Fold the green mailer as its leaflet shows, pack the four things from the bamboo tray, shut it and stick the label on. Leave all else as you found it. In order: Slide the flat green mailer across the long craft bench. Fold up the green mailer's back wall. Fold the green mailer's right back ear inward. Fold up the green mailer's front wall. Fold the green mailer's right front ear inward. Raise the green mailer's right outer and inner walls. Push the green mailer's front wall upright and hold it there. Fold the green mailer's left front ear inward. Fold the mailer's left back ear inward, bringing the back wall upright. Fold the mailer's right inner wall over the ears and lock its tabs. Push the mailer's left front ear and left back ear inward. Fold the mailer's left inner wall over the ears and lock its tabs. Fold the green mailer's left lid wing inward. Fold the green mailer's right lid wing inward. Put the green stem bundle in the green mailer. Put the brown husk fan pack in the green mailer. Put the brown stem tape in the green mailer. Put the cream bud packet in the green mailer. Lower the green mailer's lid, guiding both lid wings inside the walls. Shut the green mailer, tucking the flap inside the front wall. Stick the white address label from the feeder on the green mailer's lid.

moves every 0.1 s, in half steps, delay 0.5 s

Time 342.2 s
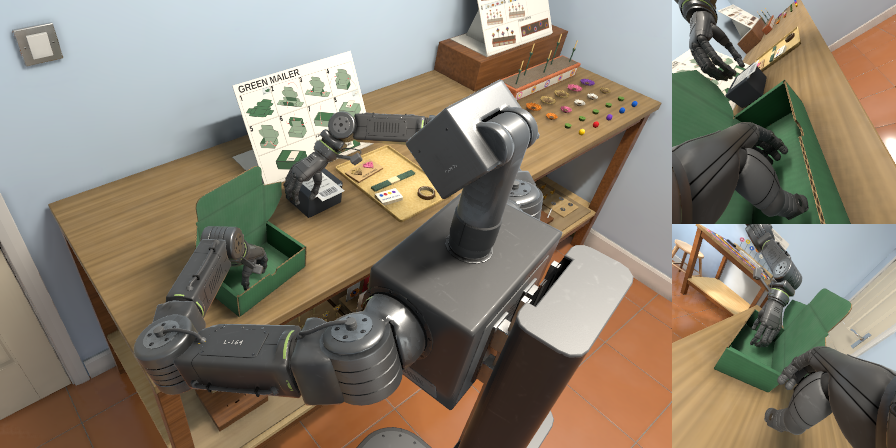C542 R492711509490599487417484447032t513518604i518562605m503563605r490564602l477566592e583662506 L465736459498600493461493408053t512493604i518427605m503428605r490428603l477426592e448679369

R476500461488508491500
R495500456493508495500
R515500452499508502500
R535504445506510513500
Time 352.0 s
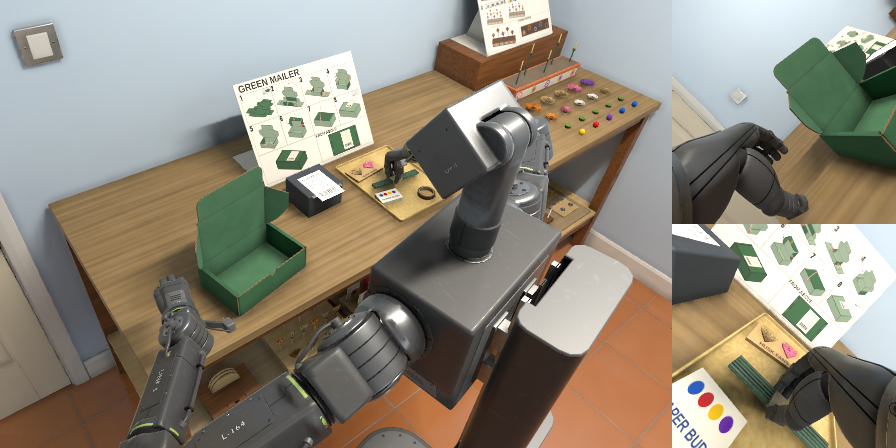C542 R555734567499600501441499581016t513520605i517549606m503549606r489547602l477544592e617659501 L434712422480587545535550421053t512494604i518427605m503428605r490428603l477426592e457671310

hold
hold
R478498460507494505500
R454498421511490510500t499519495i499488495
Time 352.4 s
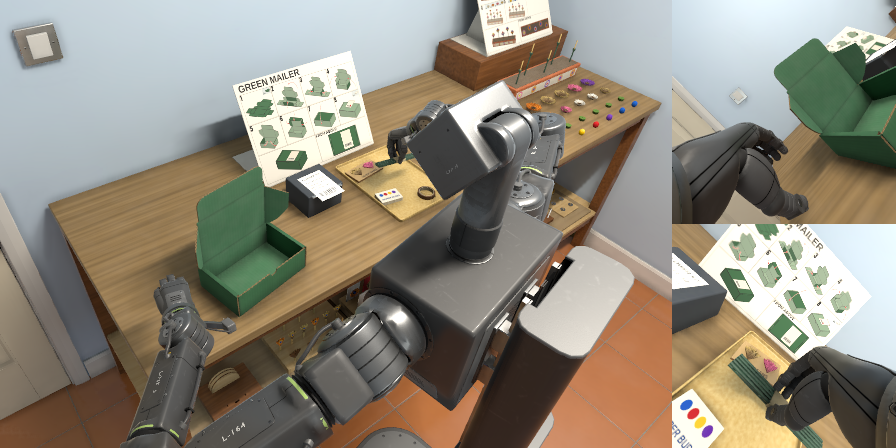C542 R555717566500600501441500581016t513520605i518549606m503549606r489546602l477544592e623654499 L434712422480587545535550421053t512494604i518427605m503428605r490428603l477426592e457671310

R435498393516484514500
R429498385516484514500
R425498385512482513500
R422498386509482510500e493498508 L501500498
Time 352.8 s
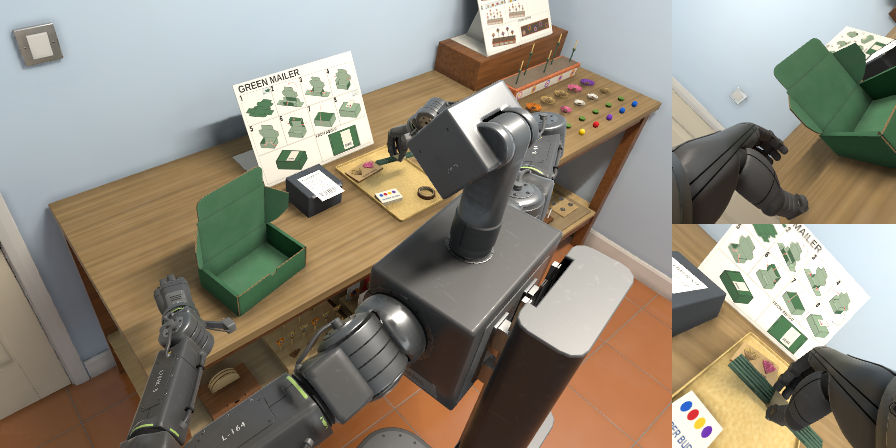C542 R555716566500600500441500581016t512520605i518549606m503549606r489546602l477544592e623654499 L434712422480587545535550421053t512494604i518427605m503428605r490428603l477426592e457671310

R421498390505482508500
R421498390505482508500
R421498390505482508500
R421498390505482508500
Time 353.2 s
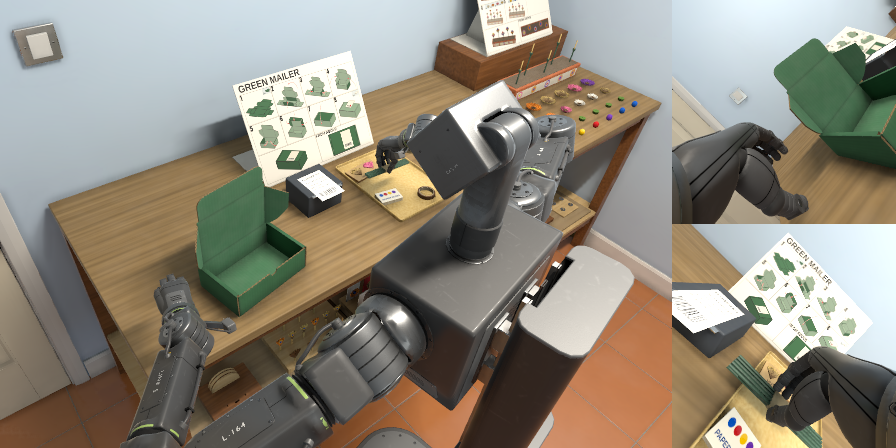C542 R542716547492599510434487574016t511520605i519548606m503549606r489546602l477544592e627654496 L434712422480587545535550421053t512494604i518427605m503428605r490428603l477426592e457671310

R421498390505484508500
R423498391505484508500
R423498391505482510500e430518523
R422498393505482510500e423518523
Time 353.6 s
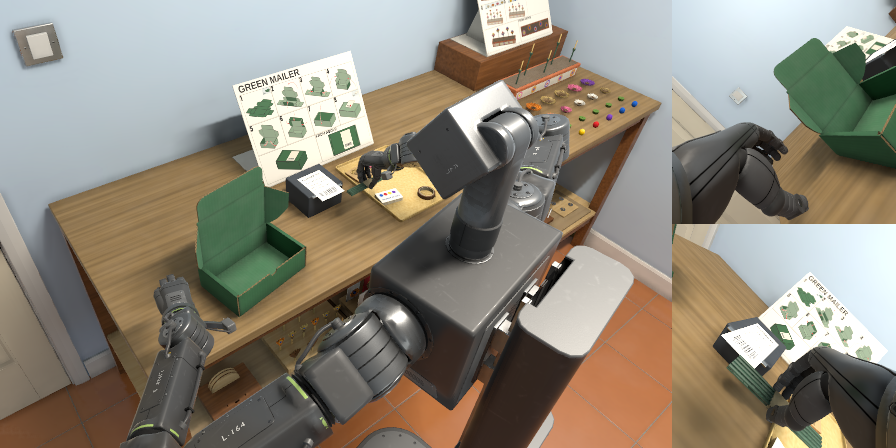C542 R530716531487598513428482567016t511520605i519548606m503549606r489546602l477544592e625654498 L434712422480587545535550421053t512494604i518427605m503428605r490428603l477426592e457671310

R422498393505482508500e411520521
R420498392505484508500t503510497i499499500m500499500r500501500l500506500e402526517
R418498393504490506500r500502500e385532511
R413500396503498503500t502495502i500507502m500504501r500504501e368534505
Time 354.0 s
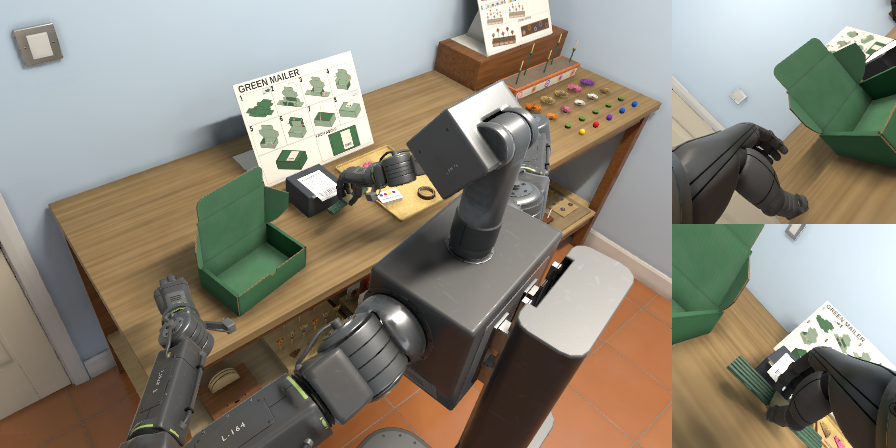C542 R514716510480597515422475558016t511520605i519548606m503549606r489546602l477544592e614658502 L434712422480587545535550421053t512494604i518427605m503428605r490428603l477426592e457671310

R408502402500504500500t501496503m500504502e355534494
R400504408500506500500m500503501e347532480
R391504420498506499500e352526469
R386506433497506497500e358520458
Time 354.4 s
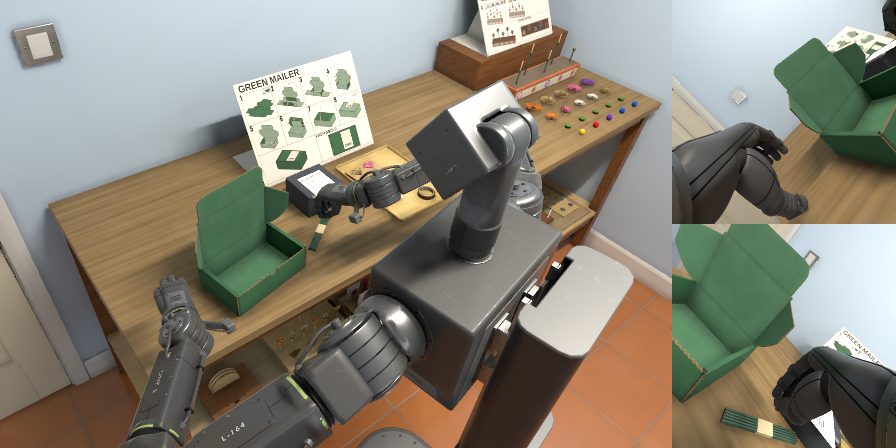C542 R500715492474595516419470550000t511535602i517542604m503544604r489545602l477548592e597662505 L434712422480587545535550421053t512494604i518427605m503428605r490428603l477426592e457671310

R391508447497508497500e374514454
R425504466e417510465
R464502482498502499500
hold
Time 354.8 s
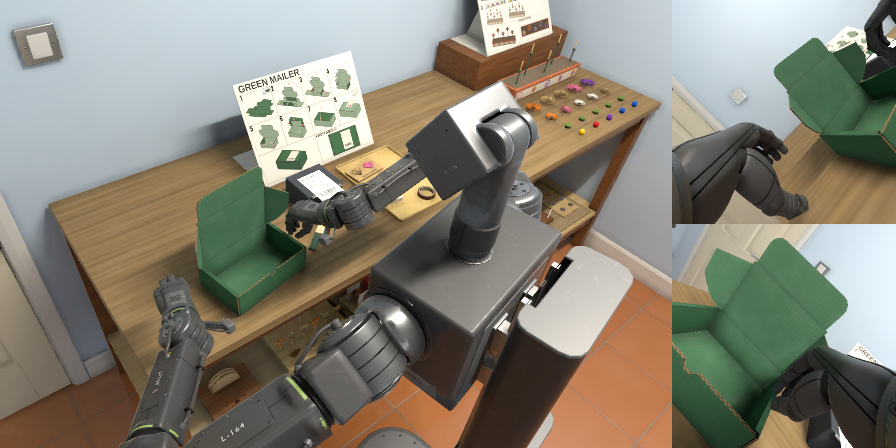C542 R483716477475595517420470552004t512531605i518547605m503548605r489548602l477550592e572668503 L434712421480587545535550421053t512494604i518427605m503428605r490428603l477426592e457671310

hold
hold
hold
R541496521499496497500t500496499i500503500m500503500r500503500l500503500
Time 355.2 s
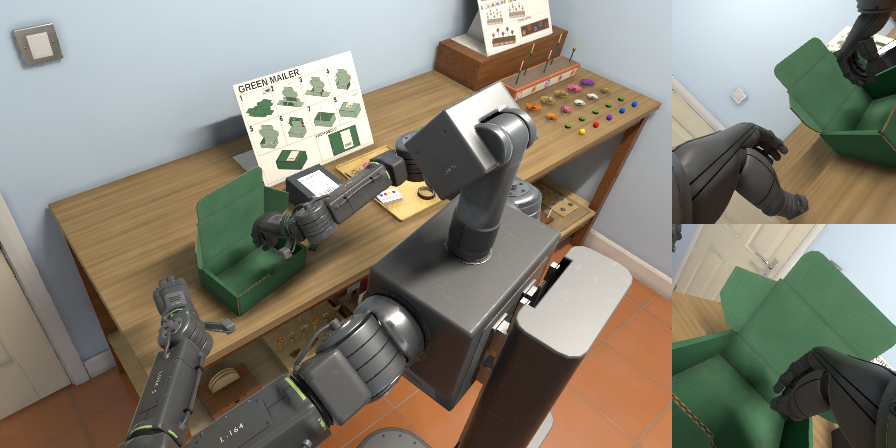C542 R468717470477596516421472555004t512531605i518548605m503548605r489548602l477550592e557669498 L434712421480587545536550421053t512494604i518427605m503428605r490428603l477426592e457671310

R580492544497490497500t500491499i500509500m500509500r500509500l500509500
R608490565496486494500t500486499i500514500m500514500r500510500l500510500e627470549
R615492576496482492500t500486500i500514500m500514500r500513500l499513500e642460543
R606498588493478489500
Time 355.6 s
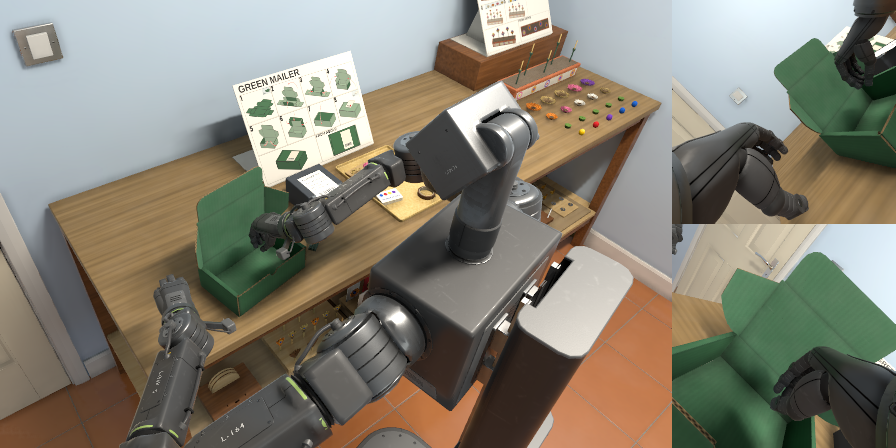C542 R468718469477596516421473555004t512531605i518548605m503548605r489548602l477550592e556670497 L434712421480587545535550421053t512494604i518427605m503428605r490428603l477426592e457671309

R593504594492474486500m500504500l500506500
R577516597491472484500
R564530594492472482500
R546552589492474482500e540474500
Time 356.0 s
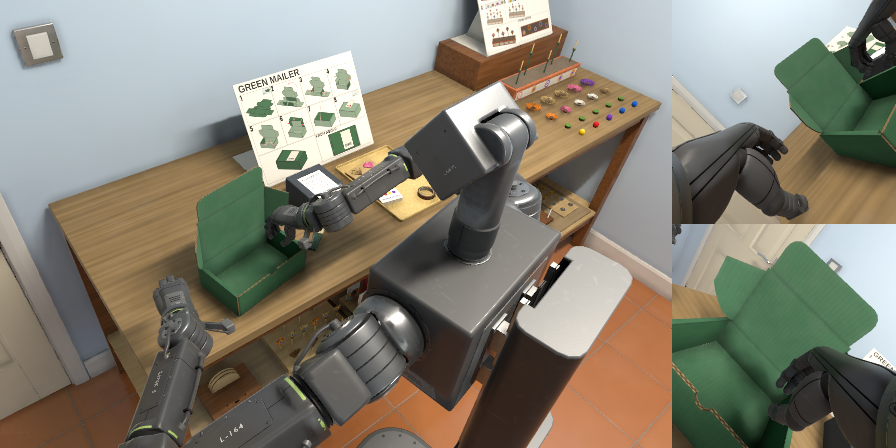C542 R480717477479597513418475551025t512521604i518558605m503559605r489557602l477559592e568668502 L434712421480587545535550421053t512494604i518427605m503428605r490428603l477426592e457671309

R531566579494476483500e506488500
R516552555496484488500e491494501
R507528528
hold
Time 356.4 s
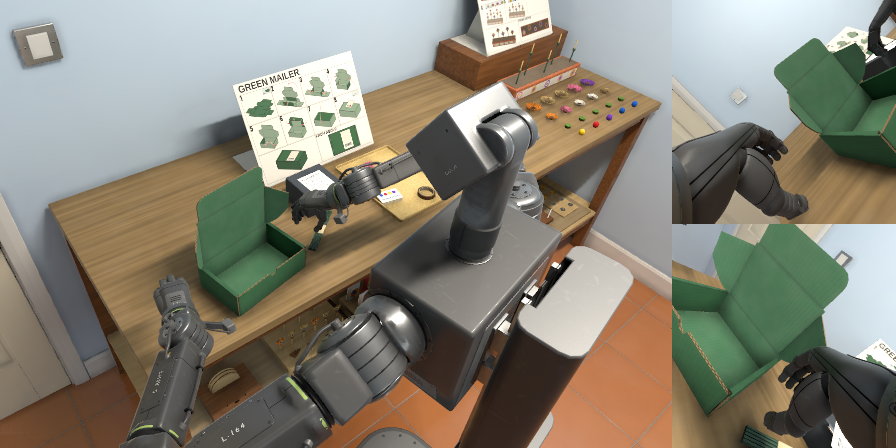C542 R497719494487599505408486536038t512514604i518565605m503565605r489565602l477567592e594660506 L434712421480587545535550421053t512494604i518427605m503428605r490428603l477426592e457671309

hold
hold
hold
hold
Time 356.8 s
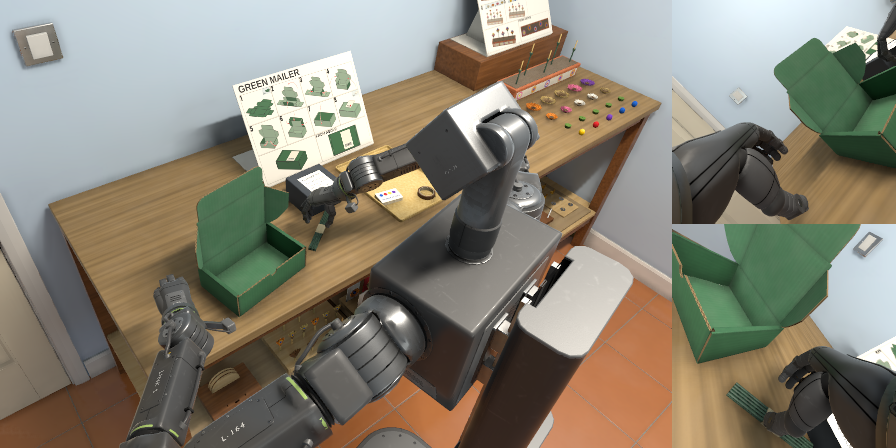C542 R501728505495600501404495526038t512514604i518565605m503565605r489565602l477567592e595658506 L434712422480587545535550421053t512494604i518427605m503428605r490428603l477426592e457671310

hold
R503500499
R505500498
hold
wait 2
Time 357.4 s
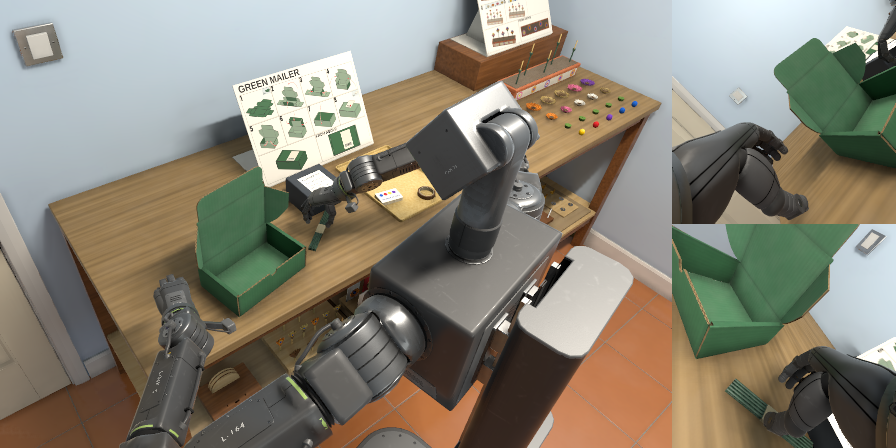C542 R501729505495600501404495526038t512514604i518565605m503565605r489565602l477567592e595658506 L434712422480587545535550421053t512494604i518427605m503428605r490428603l477426592e457671310

R500532500501500498500
R500562500499500496500
R500570500
R501556498498500495500
R503532499
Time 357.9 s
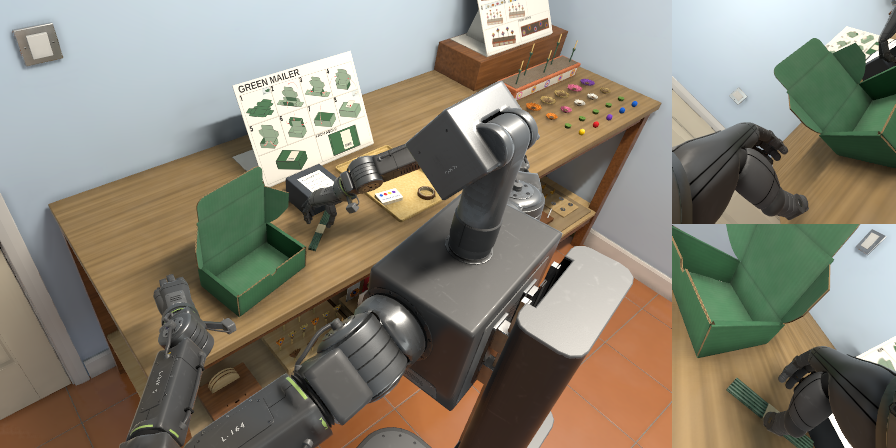C542 R501729505495600501404495526038t512514604i518565605m503565605r489565602l477567592e596658506 L434712421480587545535550421053t512494604i518427605m503428605r490428603l477426592e457671310

hold
Rt501503500i500498500m500497500r500497500l500498500
Rt501505500i500496500m500495500r500494500l500496500
hold
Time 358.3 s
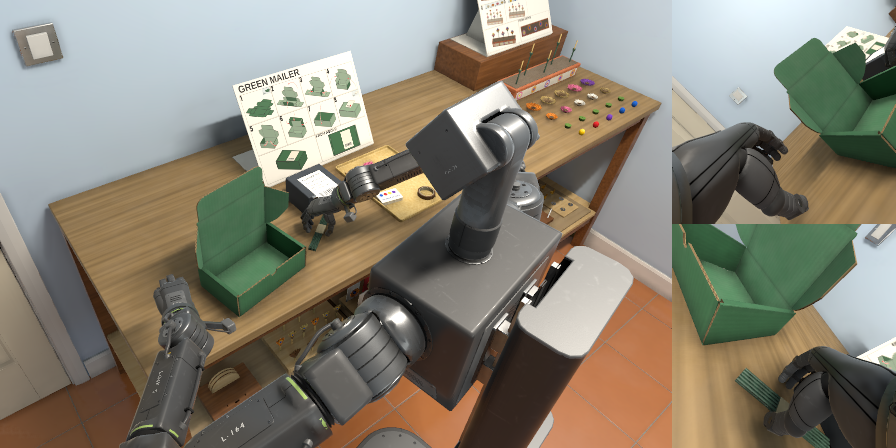C542 R501738505497600501404497526038t512514604i518565605m503565605r489565602l477567592e593662506 L434712422480587545535550421053t512494604i518427605m503428605r490428603l477426592e457671310

Ri500496500m500495500r500494500l500496500
Ri500496500m500495500r500494500l500496500
R500506500i500496500m500495500r500494500l500496500
Rt501500500i500496500m500495500r500494500l500496500
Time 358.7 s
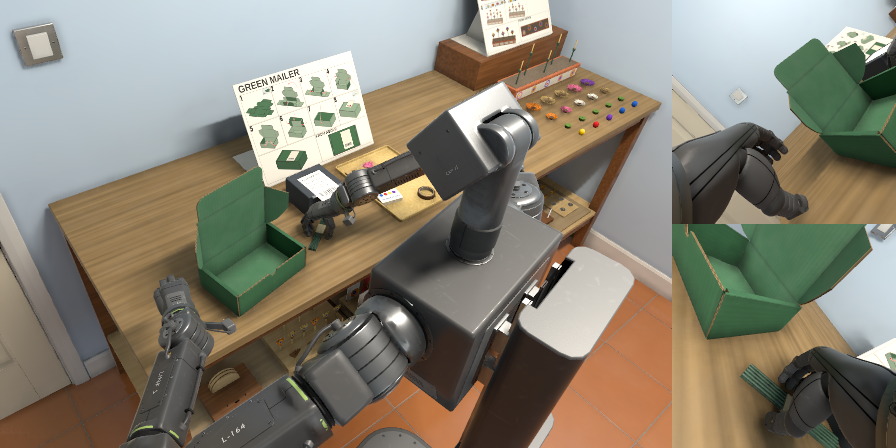C542 R501740505498600500403499526035t511515604i518563605m503562605r489562602l477565592e591663506 L434712421480587545535550421053t512494604i518427605m503428605r490428603l477426592e457671310

Ri500496500m500495500r500494500l500495500
Ri500496500m500495500l500495500
Ri500496500m500495500l500495500
Ri500496500m500496500l500494500
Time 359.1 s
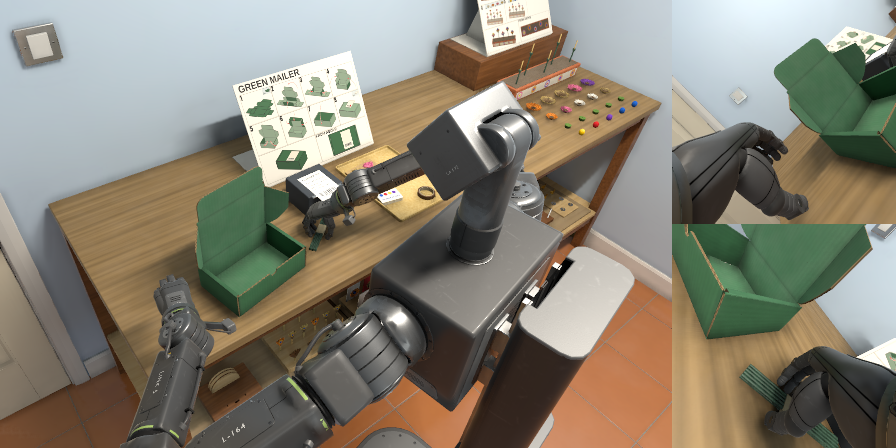C542 R501740505499600500403499526030t512515604i518559605m503557605r489555603l477561592e591663506 L434712421480587545535550421053t512494604i518427605m503428605r490428603l477426592e457671310

Ri500496500
Ri500496500
Rt502507500i500499500
Rt502516498i500495498m500497499
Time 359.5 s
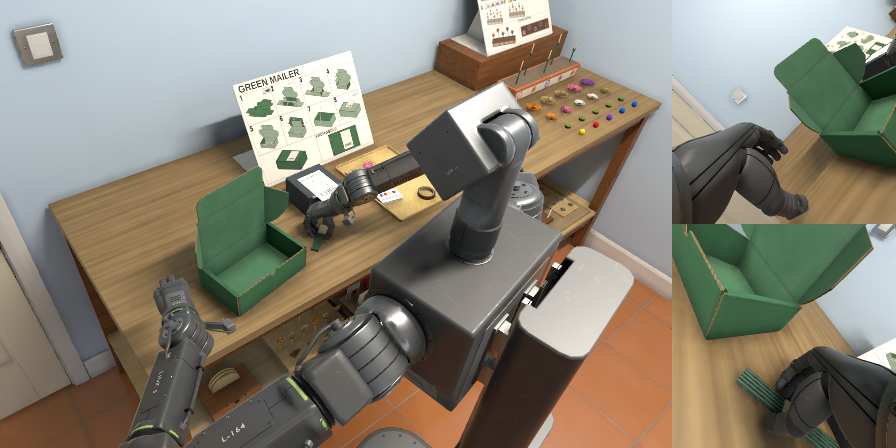C542 R501740505499600500403499526026t511514604i518554605m503551605r489549603l477555592e591663506 L434712421480587545535550421053t512494604i518427605m503428605r490428603l477426592e457671310

Rt503524495i500491496m500495498
R503504499t503525494i499491496m500494497r500496500l500497500
R503498497i499491497m501492497r500494500l500494500
R508486490
R526470469i500490497m501492497r501495498
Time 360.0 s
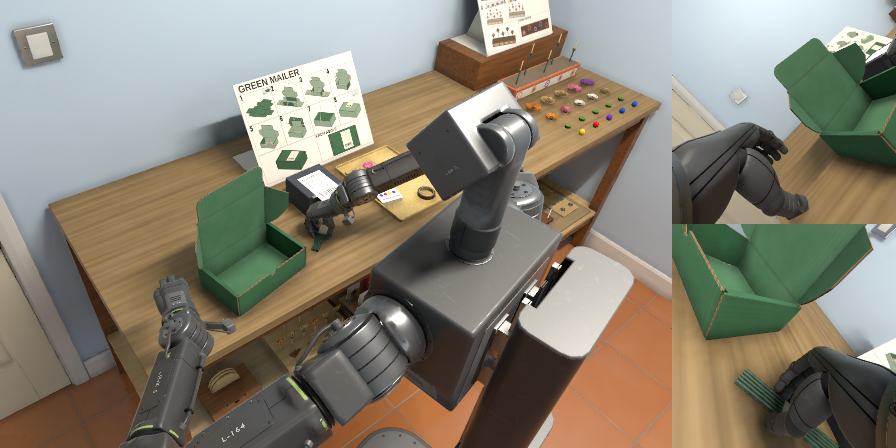C542 R501740505498600500403498526023t511514604i518550605m503548605r489548603l477550592e591663506 L434712421480587545535550421053t512494604i518427605m503428605r490428603l477426592e457671310

R542452449t500521494i500489496m500492496r501495498
R546438449501504503500e552474498
R540428461502508505500
R530408481503512510500
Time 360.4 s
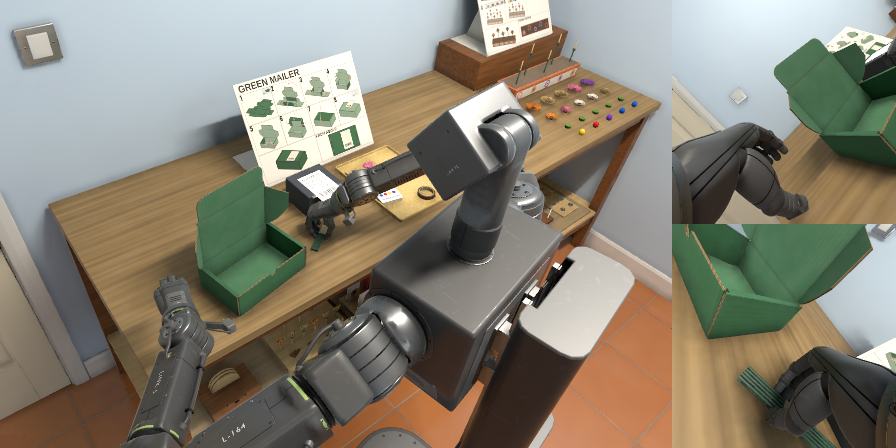C542 R501740505499600500403499526016t512519604i517548604m503547605r489547603l477547592e592663506 L434712421480587545535550421053t512494604i518427605m503428605r490428603l477426592e457671310

R523398496503516510500
R515418501503512510500t498521494m501493497
hold
hold
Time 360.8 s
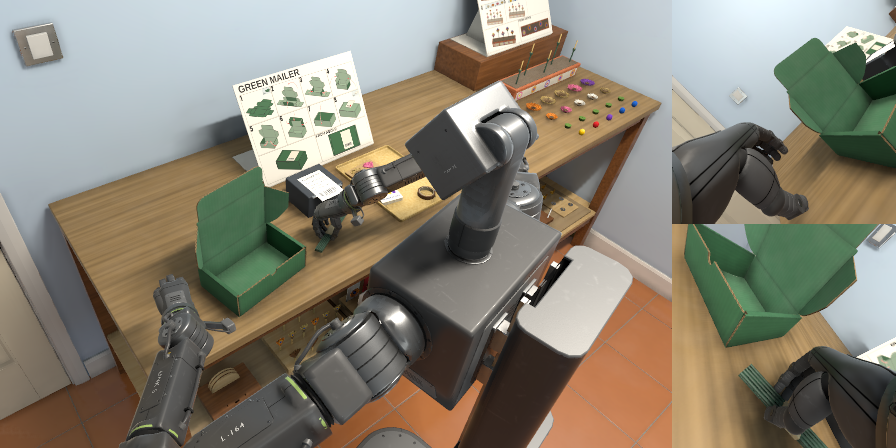C542 R507733498498600500404498527016t514519604i518548605m503546605r489544603l477544592e599661506 L434712421480587545535550421053t512494604i518427605m503428605r490428603l477426592e457671309

hold
Rt497521494
hold
R496498499500502500500
